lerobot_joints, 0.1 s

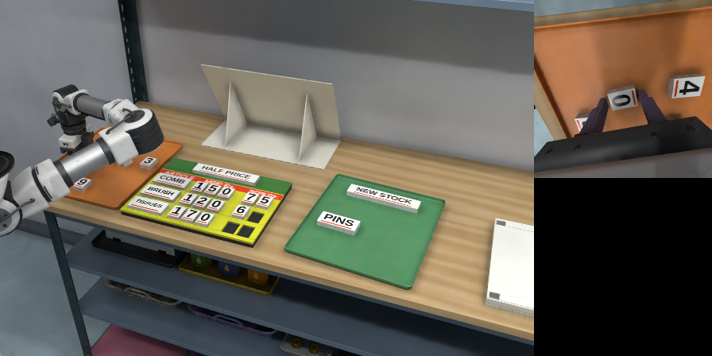R joints 12 104 -90 116 -78 84 -25, 543 318 907, 1 1 -100, 79 61 1, 54. Torso joints 592. Base. Camera 103 -1171 1801, 51 67 -55, 79 -61 -1
{"j1.pos": 12.5, "j2.pos": 104.0, "j3.pos": -89.8, "j4.pos": 116.2, "j5.pos": -77.8, "j6.pos": 83.7, "j7.pos": -24.8, "grip.pos": 49, "t1.pos": 592.0, "forward.pos": 0.0, "left.pos": 0.0, "turn_left.pos": 0.0}

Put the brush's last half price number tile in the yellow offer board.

{"j1.pos": 12.5, "j2.pos": 104.0, "j3.pos": -89.8, "j4.pos": 116.2, "j5.pos": -77.8, "j6.pos": 83.7, "j7.pos": -24.8, "grip.pos": 32, "t1.pos": 592.1, "forward.pos": 0.0, "left.pos": 0.0, "turn_left.pos": 0.0}
